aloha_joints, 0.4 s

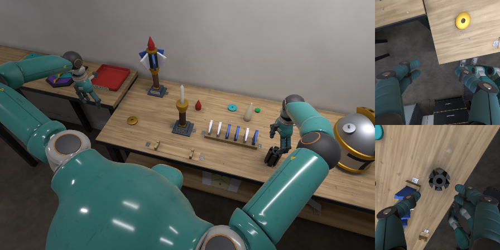R joints 110 43 -121 58 -54 65 -19, 611 -239 148, 1 -4 -100, -73 -69 2, 68, tips 0 -43 146, 12 42 147, -12 42 147. L joints 94 115 -100 100 -75 72 -89, 333 574 198, 1 0 -100, 0 -100 0, 68, tips 0 43 146, 12 -42 147, -12 -42 147. Torso joints 472. Base. Camera -74 -215 948, 54 34 -77, 53 -85 0
[1.636, 2.001, -1.747, 1.743, -1.302, 1.249, -1.557, 0.54, 0.000, 0.043, 0.146, 0.012, -0.042, 0.147, -0.012, -0.042, 0.147, 1.924, 0.751, -2.118, 1.017, -0.937, 1.132, -0.324, 0.54, 0.000, -0.043, 0.146, 0.012, 0.042, 0.147, -0.012, 0.042, 0.147, 0.472, 0.000, 0.000, 0.000]

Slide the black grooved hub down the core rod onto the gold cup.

[1.636, 2.001, -1.748, 1.743, -1.302, 1.250, -1.557, 0.54, 0.000, 0.043, 0.146, 0.012, -0.042, 0.147, -0.012, -0.042, 0.147, 1.854, 0.730, -2.103, 0.916, -0.894, 1.150, -0.298, 0.54, 0.000, -0.043, 0.146, 0.012, 0.042, 0.147, -0.012, 0.042, 0.147, 0.472, 0.000, 0.000, 0.000]
